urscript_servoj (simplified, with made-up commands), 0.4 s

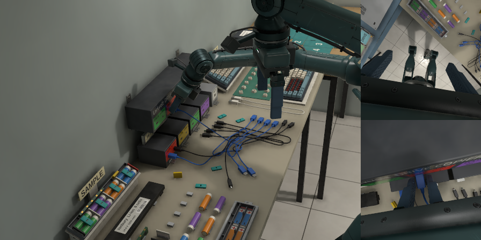R joints 85 48 -75 70 60 -79 49, 648 -406 175, 45 -24 -86, -47 -88 0, 24. L joints 148 10 -126 59 -32 106 -142, 454 102 466, 0 0 -100, 0 -100 0, 110. Torso joints 325. Base. Camera 650 893 915, -1 -85 -52, -100 6 -7
right: servoj([1.4859, 0.8371, -1.3085, 1.2278, 1.0481, -1.3875, 0.8608])
right: rq_move(200)
left: servoj([2.5841, 0.1759, -2.1996, 1.0224, -0.5654, 1.8458, -2.4827])
left: rq_move(0)
set_torso([0.325])
set_base([0.000, 0.000, 0.0000])

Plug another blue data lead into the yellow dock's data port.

right: servoj([1.4989, 0.8376, -1.3025, 1.2341, 1.0517, -1.4073, 0.8592])
